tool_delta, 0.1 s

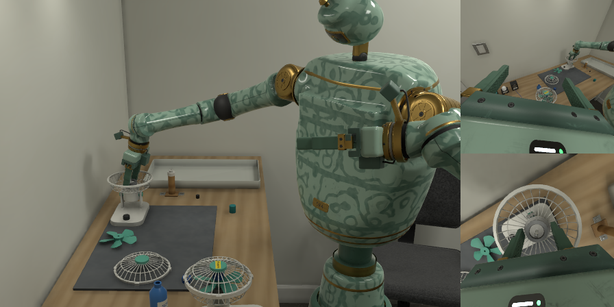R -342 650 1677, -26 96 11, 28 -4 96, 53. L 155 272 882, -86 17 49, 51 24 82, 110. Camera 1579, 0 31 95, 100 0 0

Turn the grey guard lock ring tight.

R501501501502484494500 L500500500500500500500
